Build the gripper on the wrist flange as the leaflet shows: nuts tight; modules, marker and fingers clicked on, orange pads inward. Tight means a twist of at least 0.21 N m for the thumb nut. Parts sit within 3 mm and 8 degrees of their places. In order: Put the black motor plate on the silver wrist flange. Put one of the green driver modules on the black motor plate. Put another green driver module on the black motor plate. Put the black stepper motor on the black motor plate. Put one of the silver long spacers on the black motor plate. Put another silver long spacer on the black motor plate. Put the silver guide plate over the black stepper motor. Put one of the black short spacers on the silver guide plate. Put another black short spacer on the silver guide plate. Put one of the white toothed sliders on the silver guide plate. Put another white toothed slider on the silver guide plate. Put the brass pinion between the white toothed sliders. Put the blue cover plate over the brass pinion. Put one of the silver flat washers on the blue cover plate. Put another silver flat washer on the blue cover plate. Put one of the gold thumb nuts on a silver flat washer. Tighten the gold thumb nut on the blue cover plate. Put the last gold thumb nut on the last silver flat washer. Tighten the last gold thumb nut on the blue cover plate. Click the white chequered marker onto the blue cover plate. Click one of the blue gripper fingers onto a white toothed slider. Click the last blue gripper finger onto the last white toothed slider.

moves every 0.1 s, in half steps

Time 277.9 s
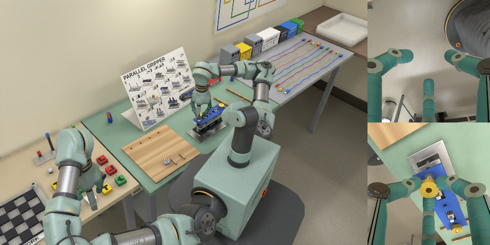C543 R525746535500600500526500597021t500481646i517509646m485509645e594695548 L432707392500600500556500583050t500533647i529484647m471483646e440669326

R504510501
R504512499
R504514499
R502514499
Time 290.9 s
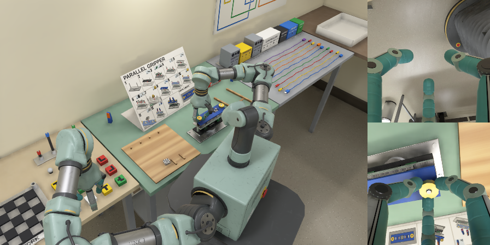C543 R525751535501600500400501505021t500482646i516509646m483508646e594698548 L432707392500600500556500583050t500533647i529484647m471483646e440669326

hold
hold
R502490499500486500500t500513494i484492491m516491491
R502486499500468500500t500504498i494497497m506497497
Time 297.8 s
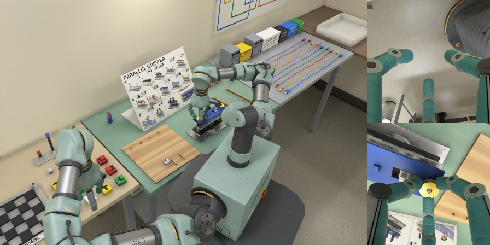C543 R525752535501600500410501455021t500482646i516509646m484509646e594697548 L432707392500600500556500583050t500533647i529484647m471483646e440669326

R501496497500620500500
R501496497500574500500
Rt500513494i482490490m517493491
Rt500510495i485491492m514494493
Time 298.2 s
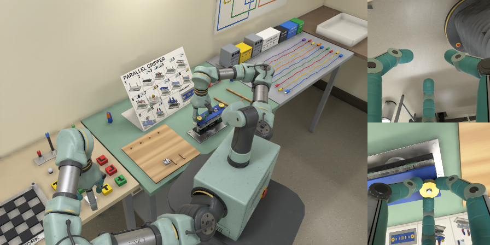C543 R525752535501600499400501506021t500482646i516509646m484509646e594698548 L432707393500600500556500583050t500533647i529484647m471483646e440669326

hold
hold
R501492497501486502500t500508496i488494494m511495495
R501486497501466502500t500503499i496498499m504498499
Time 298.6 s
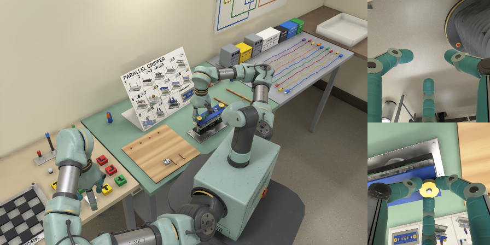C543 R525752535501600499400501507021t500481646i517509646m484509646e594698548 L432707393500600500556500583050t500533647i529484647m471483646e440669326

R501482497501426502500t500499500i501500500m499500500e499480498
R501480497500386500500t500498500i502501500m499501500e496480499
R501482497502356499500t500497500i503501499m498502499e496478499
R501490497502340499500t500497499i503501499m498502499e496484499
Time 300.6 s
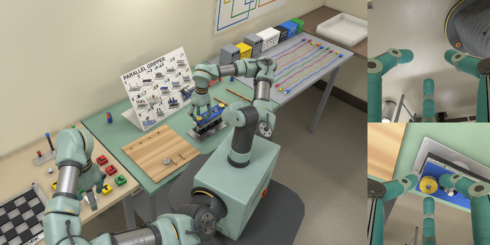C543 R525749535500600500575500566034t500474646i522512647m479513646e595690547 L432707392500600500556500583050t500533647i529484647m471483646e440669326

R502496499500330500500
R502498499500330500500
R502498499500330500500
R501498497500330500500
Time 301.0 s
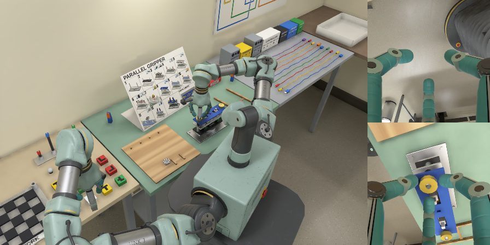C543 R525749535500600500498500600034t500474646i522512647m479513646e595688547 L432707392500600500556500583050t500533647i529484647m471483646e440669326

R501502497500330500500e495482498
R501508497500338500500
R502508499500378500500
R502506499500426500500
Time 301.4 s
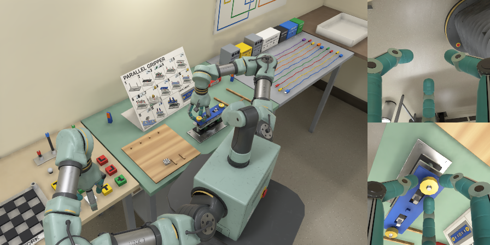C543 R525750535500600500425500566034t500474646i522512647m479513646e594686546 L432707392500600500556500583050t500533647i529484647m471483646e440669326

hold
hold
R501498497500496500500
hold
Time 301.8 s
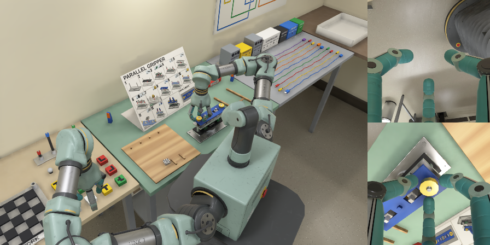C543 R525751535500600500416500554034t500474646i522512647m479513646e594686546 L432707392500600500556500583050t500533647i529484647m471483646e440669326

hold
R502498499500502500500t500504500i495498499m503498500
R502502499500504500500t500505500i495497499m504497500
R502504499500508500500i495497500
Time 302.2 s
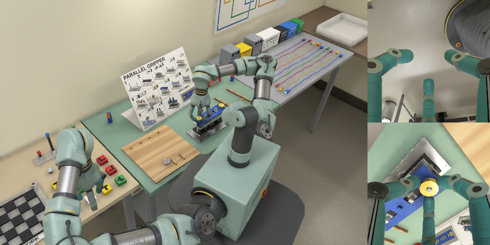C543 R525751535501600500416501555027t500478646i519511646m481511647e594686546 L432707392500600500556500583050t500533647i529484647m471483646e440669326

R502504499500514500500t500505500i496497500m504497500
R502504499500522500500t500505500i501500500m504498500
R502502499500534500500t500502500m500501500
R501502497500570500500t500505497i491495496m508495496
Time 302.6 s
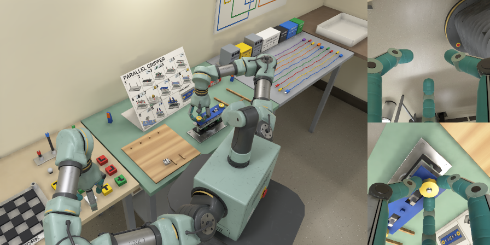C543 R525751535501600500423501564025t500481647i519510647m483511647e594686546 L432707392500600500556500583050t500533647i529484647m471483646e440669326

R501500497500610500500t500511494i481490491m515490491
R501498497500642500500t500514493i480489489m518488489
R501498497500660500500t500511495i485492492m514490492
R501498497500666500500t500513494i483491491m516490491e499510503
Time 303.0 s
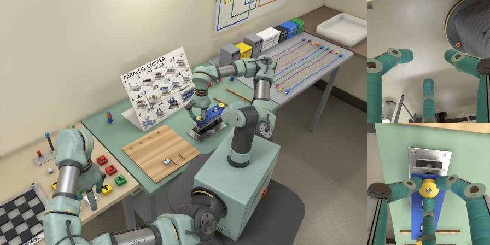C543 R525752535500600499471501596021t500482646i516509646m484509646e594689547 L432707393500600500556500583050t500533647i529484647m471483646e440669326

R501498497500668500500t500514493i481490489m518489489
R501496497502668499500t500516492i479488488m520488488
R502496499502670499500
R502496499502670499500
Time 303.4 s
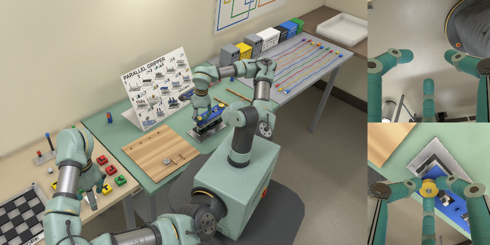C543 R525752535500600500563500578021t500482646i516509646m484509646e595690547 L432707392500600500556500583050t500533647i529484647m471483646e440669326

R502496499501670502500e498508501
R502496499501670502500
R502496499500670500500
R502496499500670500500
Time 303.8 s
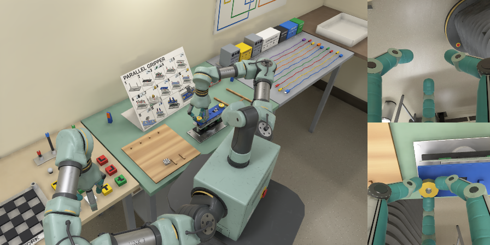C543 R525752535500600500600500502021t500482646i516509646m484509646e595692547 L432707392500600500556500583050t500533647i529484647m471483646e440669326

R502496499500668500500
R502496499500668500500e494506502
R502496499500668500500
R502496499500670500500
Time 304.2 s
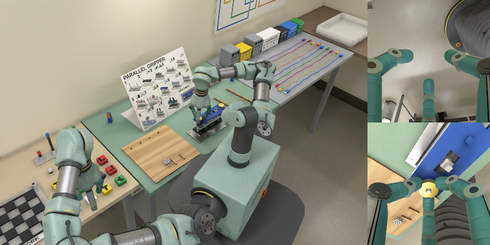C543 R525752535500600500567500426021t500482646i516509646m484509646e595693547 L432707392500600500556500583050t500533647i529484647m471483646e440669326

R504496499500670500500m520487488
R504496499500670500500
R504496499500670500500
R504496499500670500500e494504502
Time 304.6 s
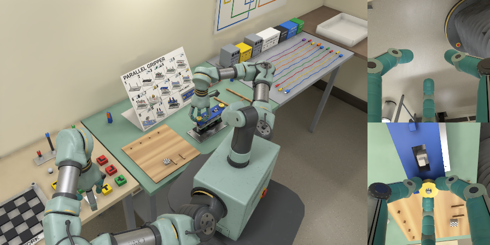C543 R525752535500600500486500401021t500482646i516509646m483509646e595695548 L432707392500600500556500583050t500533647i529484647m471483646e440669326

R504496499499670498500
R504496499500668500500
R504496499500668500500
R504496499500668500500
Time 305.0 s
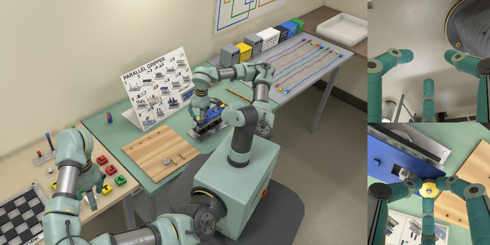C543 R525752535500600500416500446021t500482646i516510646m483509646e594696548 L432707392500600500556500583050t500533647i529484647m471483646e440669326

R504496499500662500500
R503496497500622500500
R503496497500574500500
hold
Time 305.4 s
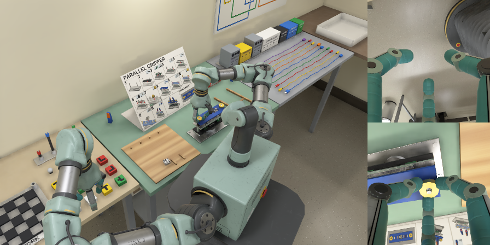C543 R525752535500600500400500504021t500482646i516509646m484508646e594698548 L432707392500600500556500583050t500533647i529484647m471483646e440669326

hold
Ri480487487
hold
Rt500512494i485490491m516491491
R503490497500486500500t500504499i494497498m506497498
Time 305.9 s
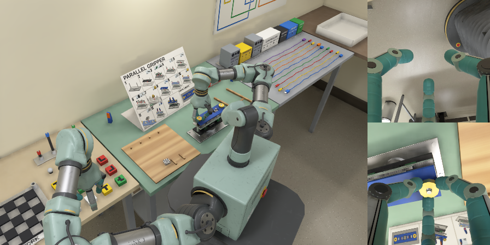C543 R525752535500600500400500508021t500482646i516509646m484509646e594698548 L432707392500600500556500583050t500533647i529484647m471483646e440669326

R503486497500468500500t500499500i500501500m499500500e497484499
R503482497500426500500t500498500i501501500m498501500
R501480497500386500500t500497499i503501499m497501499
R501484497500354500500t500496499i503501499m498501499
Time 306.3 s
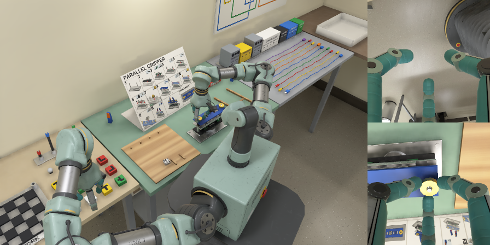C543 R525750535500600500402500480026t500480646i518511647m481510647e594696548 L432707392500600500556500583050t500533647i529484647m471483646e440669326

R501490497499338498500t500497500
R502496499499334498500t500497501i503501500m498502500
R502496499500332500500
R502496499500330500500t500498501e497488499
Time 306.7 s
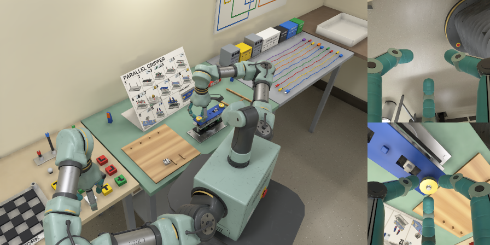C543 R525749535501600500449500414032t500476646i521512646m479512646e594695548 L432707392500600500556500583050t500533647i529484647m471483646e440669326

R501498497500330500500
R501498497500330500500
R501498497500330500500
R502496499500330500500e499484498
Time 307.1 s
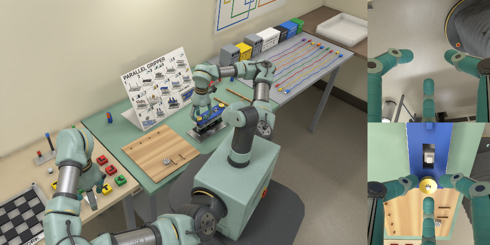C543 R525749535500600500532500405034t500475647i522512646m479512646e594694548 L432707392500600500556500583050t500533647i529484647m471483646e440669326

R502498499500330500500
R502498499501330502500
R501498497500330500500
R501498497500330500500
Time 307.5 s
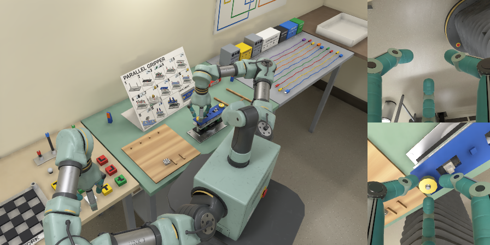C543 R525749535500600500593500464034t500475647i522512646m479512646e595692547 L432707392500600500556500583050t500533647i529484647m471483646e440669326

R501496497500330500500e497488499
R502496499500330500500
R502496499498330501500
R502498499500330500500e499486498
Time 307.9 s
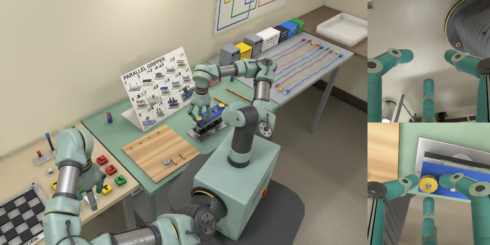C543 R525749535500600500588500548034t500475647i522512646m479512646e595690547 L432707392500600500556500583050t500533647i529484647m471483646e440669326

R502498499500330500500
R502498499500330500500
R501498497500330500500
R499498498500330500500e497484499
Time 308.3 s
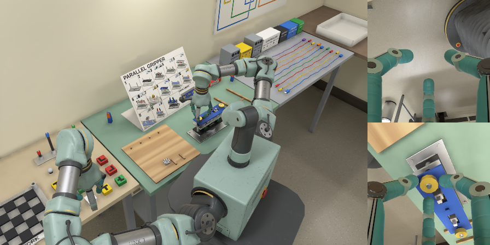C543 R525749535500600500520500598034t500475647i522512646m479512646e595689547 L432707392500600500556500583050t500533647i529484647m471483646e440669326

R499498498500330500500
R502502499500330500500
R502506499500338500500
R502508499500378500500
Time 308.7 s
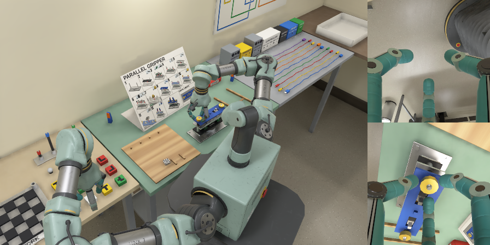C543 R525750535500600500438500579034t500475647i522512646m479512646e595687546 L432707392500600500556500583050t500533647i529484647m471483646e440669326

R502506499500424500500
hold
hold
R501498497
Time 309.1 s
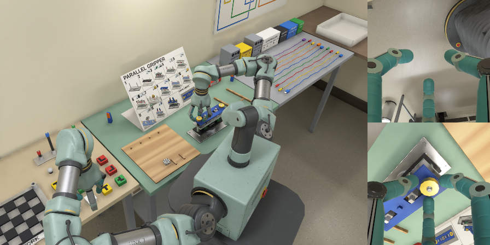C543 R525751535500600500416500554034t500475647i522512646m479512646e595687546 L432707392500600500556500583050t500533647i529484647m471483646e440669326

hold
Rt500504500i497498500m503499500
R501498497500504500500t500505500i496498500m503498500
R502500499500506500500t500505500m503498500
R502502499500510500500t500505500i496498500m503498500
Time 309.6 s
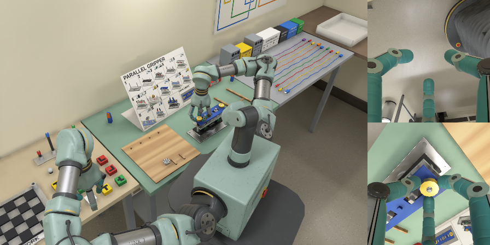C543 R525751535500600500416500555027t500479647i519511646m481511646e594687546 L432707392500600500556500583050t500533647i529484647m471483646e440669326

R502504499500512500500t500505500i496498500m503498500
R502504499500520500500t500503500i500501500m504498500
R502502499500534500500t500505498i494497497m505497498
R502502499500568500500t500514493i482490490m517490491e498500501
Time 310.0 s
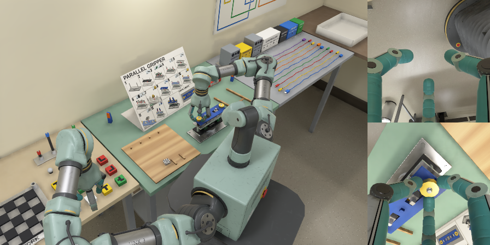C543 R525751535500600500421500562024t500482647i519510647m483510647e594687546 L432707392500600500556500583050t500533647i529484647m471483646e440669326

R502502499500604500500t500523487i471484481m526484482
R502500499500634500500t500522487m526484482
R502500499500648500500t500523486i471484480m526483481
R502498499500654500500t500524485i471483479m526482480
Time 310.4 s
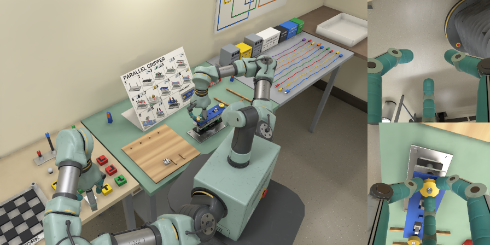C543 R525752535501600500468501595020t500483646i517510646m485511645e594688547 L432707392500600500556500583050t500533647i529484647m471483646e440669326

R502498499500656500500t500524486
R502498499500656500500e499508503
R502498499500656500500
R502498499500656500500
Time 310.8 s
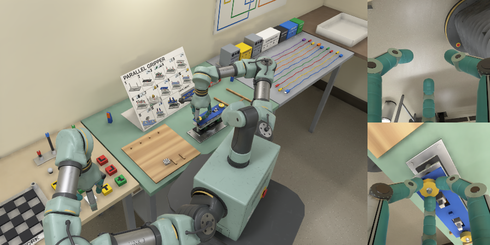C543 R525752535500600499545501589020t500483646i517510646m486510645e595690547 L432707392500600500556500583050t500533647i529484647m471483646e440669326

R502498499502658499500m525481481
R502498499502658499500
R504498499502658499500e496504501
R504498499500656500500
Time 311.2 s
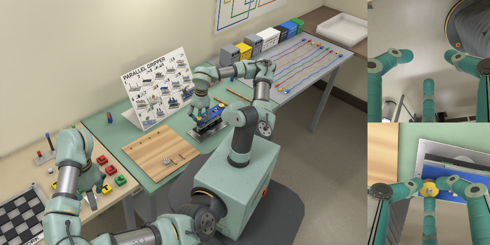C543 R525752535500600500596500529020t500483646i516510646m485510645e594692547 L432707392500600500556500583050t500533647i529484647m471483646e440669326

R504498499500656500500
R504498499500656500500
R504498499500654500500
R504498499500638500500
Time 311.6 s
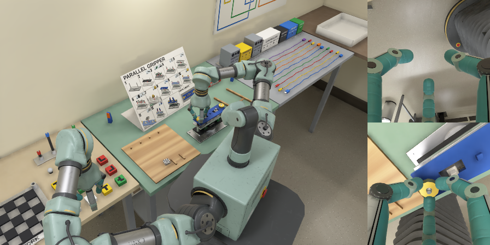C543 R525752535500600500588500452020t500483646i516510645m485510645e595693547 L432707392500600500556500583050t500533647i529484647m471483646e440669326

R504498499500618500500
R504498499500600500500i472483480m525480480
R504498499500590500500
R504496499500588500500e494496500
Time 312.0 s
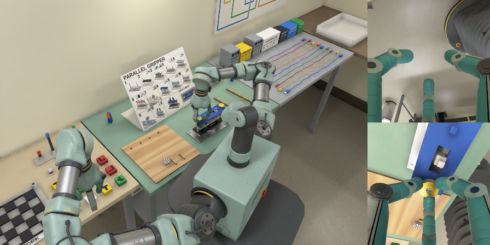C543 R525752535500600500547501412020t500483646i516510645m485510645e595695548 L432707392500600500556500583050t500533647i529484647m471483646e440669326

R504498499500586500500
R504496499499586498500
R504496499500586500500
R504498499500586500500
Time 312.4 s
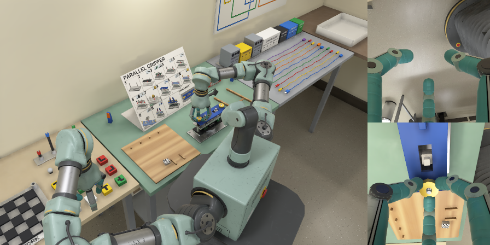C543 R525752535500600501505501400020t500483646i516509645m485510645e594694548 L432707392500600500556500583050t500533647i529484647m471483646e440669326

R504498499500586500500
R504498499500586500500
R504496499499584498500m523478480
R503496497500570500500
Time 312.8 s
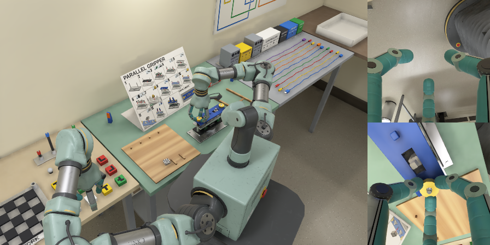C543 R525752535500600501462501407020t500483646i517508645m486512645e594696548 L432707392500600500556500583050t500533647i529484647m471483646e440669326

R505496496498554501500i470486480m522476481
R505496496498540501500
R505496496498534501500
R505496496499530498500i468488480m521475481
